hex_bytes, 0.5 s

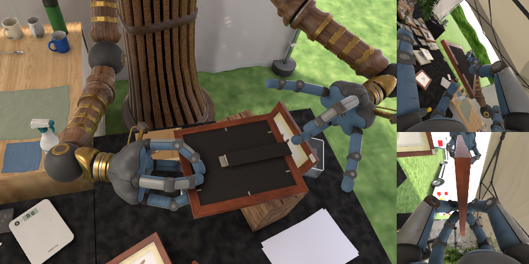R 44 552 263, 98 -11 -14, -17 -72 -68, 16, tips 0 -21 174, 15 0 170, 2 14 170, -18 -4 173. L 266 529 364, -85 9 -52, 2 -98 -21, 46, tips 0 35 178, 136 0 166, 0 -31 177, -136 0 166. Camera 1154, 6 83 56, 100 -7 0

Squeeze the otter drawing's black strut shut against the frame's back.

A1F3C05DD79A6C56D4FE48008008008008008008008008008008008007EB81D75A83580A7E1B118007F380484C8007C17FD83B8057B68007C8
